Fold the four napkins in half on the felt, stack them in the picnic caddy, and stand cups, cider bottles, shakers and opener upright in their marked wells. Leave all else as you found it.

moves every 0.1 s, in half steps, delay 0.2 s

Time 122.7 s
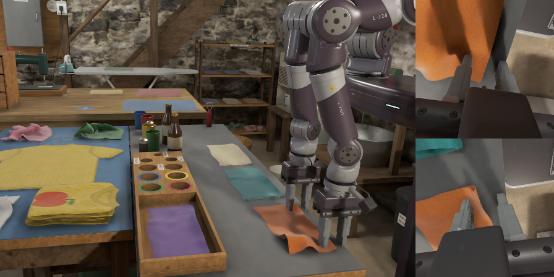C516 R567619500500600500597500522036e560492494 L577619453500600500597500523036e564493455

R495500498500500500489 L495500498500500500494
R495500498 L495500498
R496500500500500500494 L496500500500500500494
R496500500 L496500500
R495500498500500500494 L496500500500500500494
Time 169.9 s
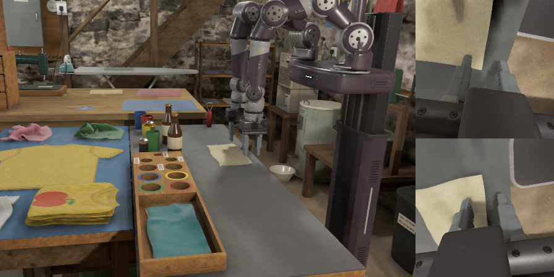C516 R532612641500600500597500522037e536485643 L543612595500600500597500523037e555486594

R500500500
hold
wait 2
R500502500 L501502502
R500506500 L501506502498500501500
R498510501 L500510500
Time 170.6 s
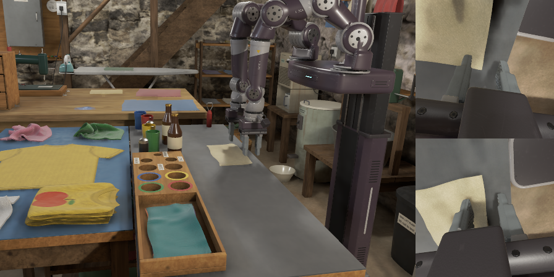C516 R532612641500600500597500522037e536485643 L543612595500600500597500523037e555486594

R498510501 L501512502
R500512500 L501512502
R501514502 L499514503
R501516502 L503516501
R500516500 L502516499
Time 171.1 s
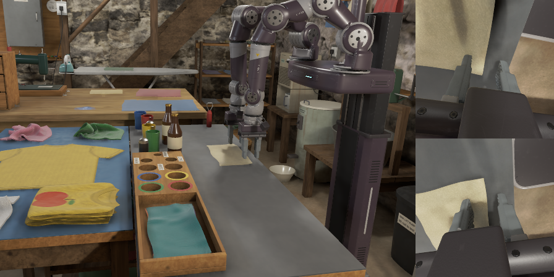C516 R531616641500600500597500522037e535489643 L542616595500600499597501523037e556490595

R502512499 L500512500
R500506500 L500506500
R495502498 L496500500
R492502497 L492500497
R490502498 L492500497
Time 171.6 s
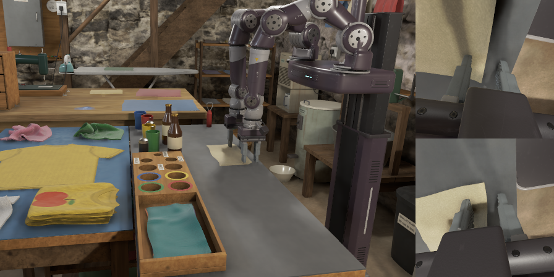C516 R531618641500600500597500522037e535492643 L542619595499600499597501523037e555493595

R493502499500500500494 L493500499500500500494
R493502499 L493500499
R496502500502500499494 L495500498500500500492
R495502498 L495500498
R495502498500500500494 L495500498500500500494
